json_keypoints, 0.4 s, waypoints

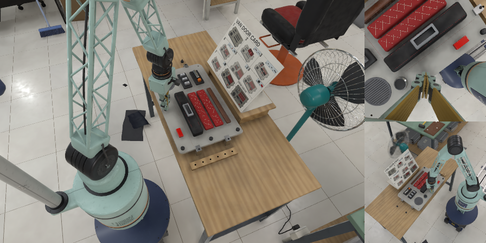R 296 -367 78, 0 0 -100, -70 71 0, 0. Base. Camera -444 -176 1036, 53 -21 -82, -36 -93 0
{"arm": {"points": [296.5, -366.4, 198.0, 303.4, -373.8, 78.0, 289.3, -359.6, 78.0]}, "base": [0.0, 0.0, 0.000]}

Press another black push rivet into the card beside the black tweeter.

{"arm": {"points": [332.1, -371.7, 222.9, 339.0, -380.1, 103.0, 322.0, -368.9, 103.0]}}
